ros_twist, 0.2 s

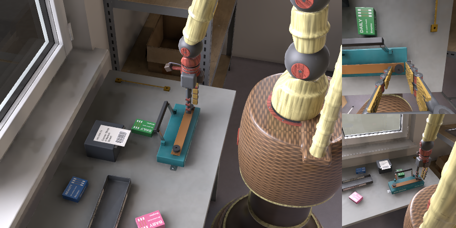R 390 -128 824, -1 0 -100, -9 -100 0, 42. Camera 233 1126 2098, 13 -68 -72, -99 -17 -1

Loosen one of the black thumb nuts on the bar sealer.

twist: {linear: {x: 0.000, y: 0.001, z: -0.002}, angular: {x: -0.02, y: -0.03, z: 0.00}}
gripper: {position: 0.014}
